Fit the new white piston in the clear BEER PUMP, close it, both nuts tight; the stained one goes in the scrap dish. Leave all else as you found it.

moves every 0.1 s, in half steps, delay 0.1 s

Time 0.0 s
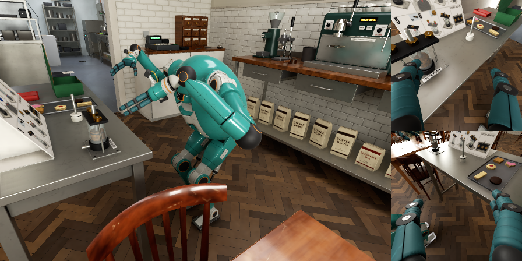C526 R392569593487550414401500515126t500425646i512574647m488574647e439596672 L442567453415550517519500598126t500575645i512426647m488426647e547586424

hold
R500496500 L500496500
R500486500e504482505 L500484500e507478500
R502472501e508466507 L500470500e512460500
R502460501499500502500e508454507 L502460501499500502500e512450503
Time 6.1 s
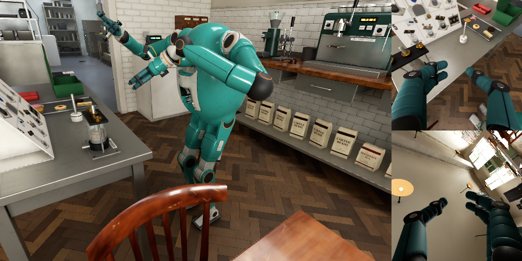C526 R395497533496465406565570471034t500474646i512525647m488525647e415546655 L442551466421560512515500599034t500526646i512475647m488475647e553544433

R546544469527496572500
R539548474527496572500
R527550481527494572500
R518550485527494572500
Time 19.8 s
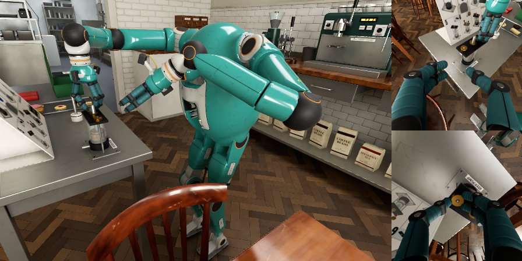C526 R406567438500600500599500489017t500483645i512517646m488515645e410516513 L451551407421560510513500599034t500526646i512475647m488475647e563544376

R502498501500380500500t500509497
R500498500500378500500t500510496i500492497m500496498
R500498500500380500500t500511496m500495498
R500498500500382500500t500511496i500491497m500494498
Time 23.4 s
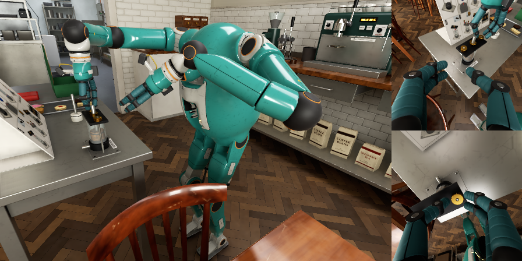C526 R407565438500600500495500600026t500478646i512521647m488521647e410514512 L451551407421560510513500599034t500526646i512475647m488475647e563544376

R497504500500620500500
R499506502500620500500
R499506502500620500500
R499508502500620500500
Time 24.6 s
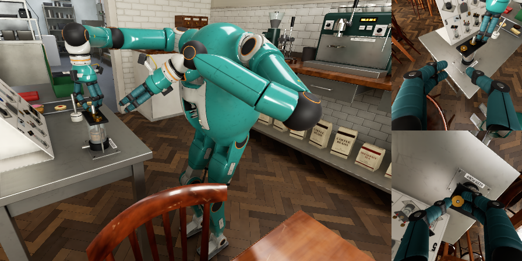C526 R406567438500600500593500464017t500483645i512516646m488516646e409515513 L451551407421560510513500599034t500526646i512475647m488475647e563544376

R501498498500450500500
R501498498500404500500m500493498
R501498498500384500500t500508497i500494498m500496499
R501498498500382500500t500509497
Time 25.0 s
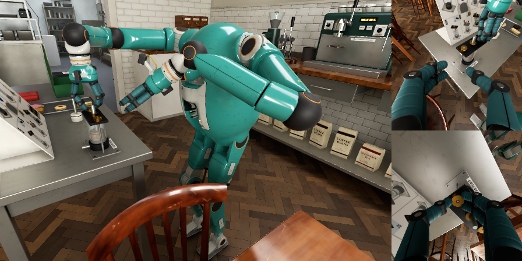C526 R406567438500600500599500511016t500483645i512516646m488515646e409515513 L451551407421560510513500599034t500526646i512475647m488475647e563544376

R500500500500380500500t500510496i500493498m500495498
R500500500500380500500t500512495i500491497m500493497
R502498501500380500500
R502498501500380500500m500493498
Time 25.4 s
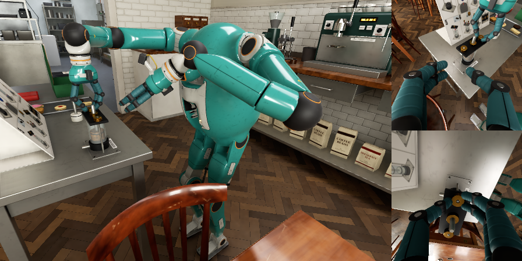C526 R406567438500600500554500584016t500483645i512517646m488516646e410514513 L451551407421560510513500599034t500526646i512475647m488475647e563544376

R500498500500380500500
R500498500500380500500
R499500502500380500500
R499500502500380500500
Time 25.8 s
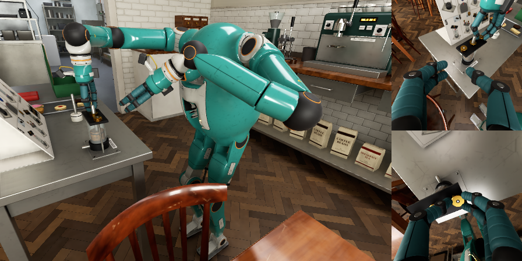C526 R407567438500600500468500595016t500483645i512516646m488516646e410514513 L451551407421560510513500599034t500526646i512475647m488475647e563544376

R499498502500380500500
R499498502500380500500
R499500502500380500500
R497500500500380500500
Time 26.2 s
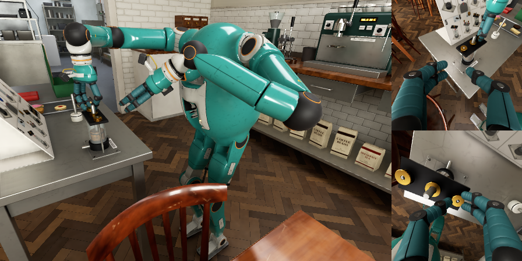C526 R407567438500600500406500534016t500483645i512516646m488515646e409514513 L451551407421560510513500599034t500526646i512475647m488475647e563544376

R497498500500380500500
R497498500500380497500
R498500499500380497500
R498500499500380500500t500509497i500493498m500495499
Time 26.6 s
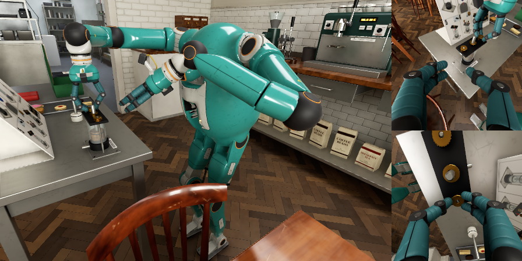C526 R407567439500600500415500448016t500483645i512516646m488515646e409514513 L451551407421560510513500599034t500526646i512475647m488475647e563544376

R498498499499380502500t500503499i500498499m500498499
R498498499500390500500t500499500i500501500m500501500
R500500497500430500500t500498500i500502500m500502500
R501500498500482500500t500497500i500503500m500504500
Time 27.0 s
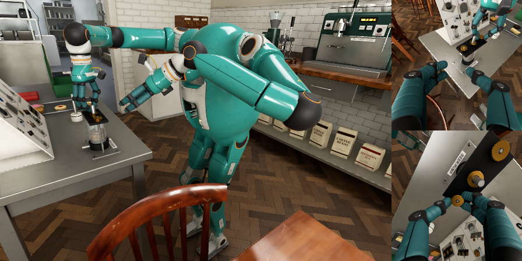C526 R406567439500600500481500402018t500482645i512517646m488516646e409514513 L451551407421560510513500599034t500526646i512475647m488475647e563544376

R500500500500544500500i500503500
R500498500500594500500
R501496498500616500500
R501494498500620500500t500499500m500501500
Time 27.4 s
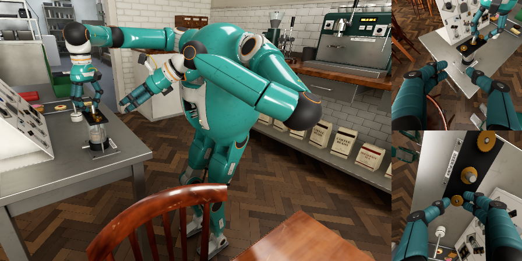C526 R407566438500600500442500418024t500479645i512520646m488519646e409514513 L451551407421560510513500599034t500526646i512475647m488475647e563544376

R501494498500620500500i500501500m500501500
R500494500500620500500t500499500m500501500
R500496500500620500500t500499500m500501500
R500496500500620500500e501506498
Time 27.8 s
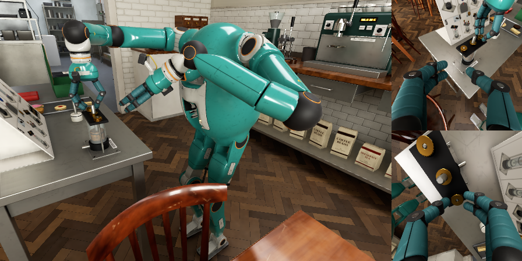C526 R407565438500600500400500494026t500478646i512521646m488520646e410513513 L451551407421560510513500599034t500526646i512475647m488475647e563544376

R500498500500620500500
R501500498500620500500
R500500497500620500500
R498500499500620500500
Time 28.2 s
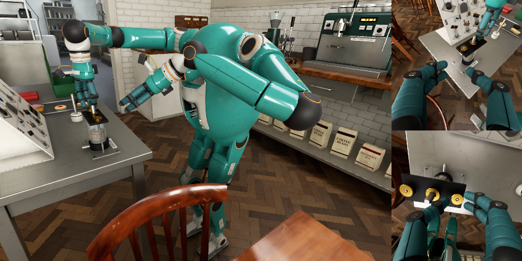C526 R407565438500600500433500575027t500478646i512521646m488521646e410514513 L451551407421560510513500599034t500526646i512475647m488475647e563544376

R498500499502620501500
R500500500502620501500
R500500500500620500500
R497502500500620500500
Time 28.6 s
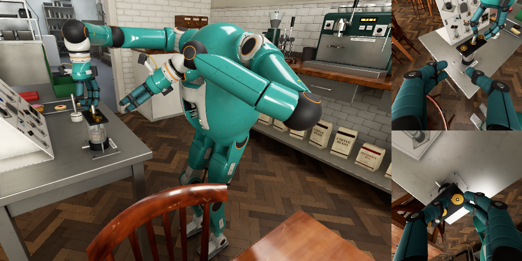C526 R407565438500600500517500599027t500478646i512521646m488521646e410513512 L451551407421560510513500599034t500526646i512475647m488475647e563544376

R497506500500620500500
R499508502500620500500
R499508502502620501500
R499506502502620501500t500504500i500496500m500497500
